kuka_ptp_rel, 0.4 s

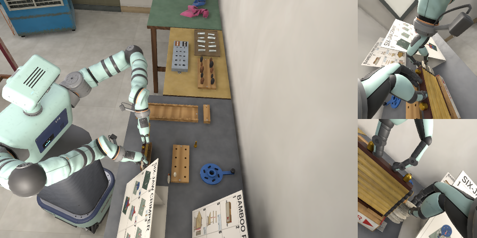R joints 136 41 -112 114 65 -62 131, 547 38 127, 25 14 -96, 93 24 28, 6, tips 12 29 105, 19 47 106, 4 48 105. L joints 110 77 -77 115 118 -67 34, 511 133 172, -4 4 -100, -64 76 6, 21, tips 13 -23 105, 18 -56 106, 4 -56 105. Torso joints 138. Base. Camera 837 -374 1063, -20 59 -78, 93 37 5

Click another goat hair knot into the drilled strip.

R: PTP_REL {A1 1.47, A2 -2.56, A3 -0.19, A4 -0.60, A5 3.90, A6 -3.78, A7 2.95}
R: GRIP(0.0)
R: SET_thumb({thumb_x 3.6, thumb_y 15.7, thumb_z -10.0})
R: SET_index({index_x -1.1, index_y -10.5, index_z -6.2})
R: SET_middle({middle_x -0.1, middle_y -4.7, middle_z -3.5})
L: PTP_REL {A1 -0.05, A2 0.04, A3 0.01, A4 -0.02, A5 0.03, A6 0.03, A7 -0.09}
L: GRIP(26.9)
L: SET_index({index_x -1.2, index_y -0.4, index_z 0.6})
